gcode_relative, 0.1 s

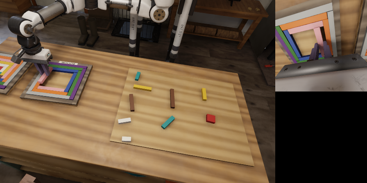R 663 -477 64, 7 2 -100, 6 -100 -2, 16. Base. Camera 1125 13 641, -61 -6 -79, -17 98 6

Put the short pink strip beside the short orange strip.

G91 G1 X-0.1 Y-0.4 Z-0.6 A0.0 B0.0 C0.0 S8.5
